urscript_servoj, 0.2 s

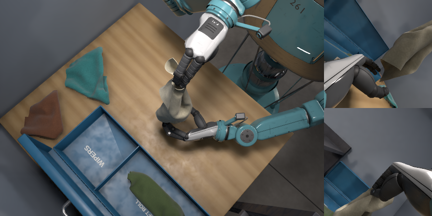R joints 57 17 -38 127 2 -95 40, 532 -93 1256, 64 6 -77, 76 7 64, 0, tips 15 31 124, 18 45 123, 5 46 125. L joints 26 0 -34 66 123 -24 -19, 525 -104 991, 0 -100 7, -100 0 0, 53, tips 15 -13 124, 21 -80 126, 4 -81 125. Torso joints 388. Base. Camera 716 22 1773, -21 -20 -96, -70 72 1
servoj([1.0013, 0.2933, -0.6654, 2.2226, 0.0326, -1.6633, 0.6987]) # right
rq_move(255) # right
set_thumb([0.015, 0.031, 0.124]) # right
set_index([0.018, 0.045, 0.123]) # right
set_middle([0.005, 0.046, 0.125]) # right
servoj([0.4584, -0.0031, -0.5896, 1.1444, 2.1443, -0.4182, -0.3325]) # left
rq_move(115) # left
set_thumb([0.015, -0.013, 0.124]) # left
set_index([0.021, -0.080, 0.126]) # left
set_middle([0.004, -0.081, 0.125]) # left
set_torso([0.388])
set_base([0.000, 0.000, 0.0000])

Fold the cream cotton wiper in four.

servoj([1.0312, 0.2578, -0.7272, 2.2002, -0.0770, -1.7471, 0.7434]) # right
set_thumb([0.017, 0.049, 0.118]) # right
set_index([0.020, 0.035, 0.119]) # right
set_middle([0.005, 0.041, 0.122]) # right
servoj([0.4412, 0.0048, -0.5965, 1.1719, 2.1392, -0.4085, -0.3262]) # left
set_index([0.021, -0.081, 0.126]) # left
